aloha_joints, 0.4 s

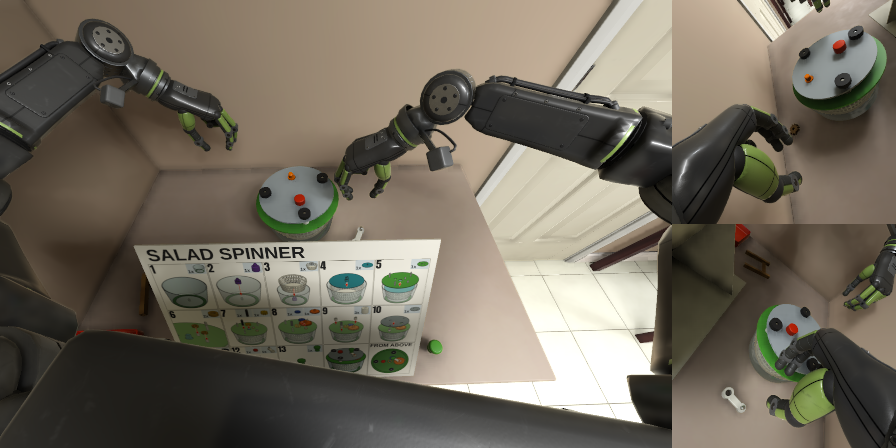R joints 93 30 -92 98 111 -57 -33, 433 10 176, 0 0 -100, -9 100 0, 33, tips 15 23 124, 24 71 125, 6 71 125, -10 40 66, -22 39 60. L joints 84 62 -76 74 116 -77 -60, 520 356 187, 0 0 -100, -36 93 0, 34, tips 15 -22 124, 24 -72 125, 6 -72 125, -10 -40 66, -22 -39 60. Torso joints 404. Base. Head 9 56. Camera 93 12 560, 55 8 -83, 15 -99 0
[1.460, 1.089, -1.325, 1.285, 2.029, -1.352, -1.048, 0.36, 0.015, -0.022, 0.124, 0.024, -0.072, 0.125, 0.006, -0.072, 0.125, -0.010, -0.040, 0.066, -0.022, -0.039, 0.060, 1.618, 0.517, -1.600, 1.703, 1.942, -0.988, -0.575, 0.34, 0.015, 0.023, 0.124, 0.024, 0.071, 0.125, 0.006, 0.071, 0.125, -0.010, 0.040, 0.066, -0.022, 0.039, 0.060, 0.404, 0.000, 0.000, 0.000, 0.150, 0.978]

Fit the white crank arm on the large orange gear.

[1.460, 1.088, -1.325, 1.282, 2.029, -1.353, -1.050, 0.36, 0.015, -0.022, 0.125, 0.024, -0.072, 0.125, 0.006, -0.072, 0.125, -0.010, -0.040, 0.066, -0.021, -0.039, 0.060, 1.573, 0.600, -1.622, 1.750, 1.892, -0.948, -0.561, 0.35, 0.015, 0.023, 0.124, 0.024, 0.071, 0.125, 0.006, 0.071, 0.125, -0.010, 0.040, 0.065, -0.021, 0.039, 0.059, 0.404, 0.000, 0.000, 0.000, 0.150, 0.978]
